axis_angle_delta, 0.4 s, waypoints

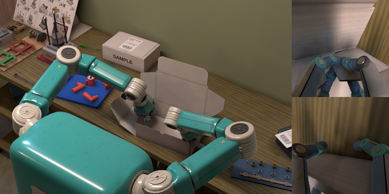R 514 -170 38, 55 -23 -80, -51 66 -55, 60, tips 0 -37 123, 37 0 123, 0 36 123, -36 0 123. L 504 75 45, 38 1 -92, 62 74 27, 1, tips 0 6 121, 7 0 122, 0 -8 123, -7 0 122. Base. Camera -624 -695 1296, 63 43 -64, 56 -83 -1

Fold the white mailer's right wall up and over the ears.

right position: 0.2 -0.1 -1.5; rotation: -0.12 -0.99 0.00 1.5; gripper: 4.7; thumb: 0.0 0.7 0.0; index: -0.7 0.0 0.0; middle: 0.0 -0.7 0.0; ring: 0.7 0.0 0.0
left position: 0.0 -0.1 -0.4; rotation: 0.29 0.84 -0.46 1.2; gripper: 0.5; thumb: 0.0 0.3 0.0; index: 0.2 0.0 0.0; middle: 0.0 -0.2 0.0; ring: -0.2 0.0 0.0
base: 0.0 0.0 0.0
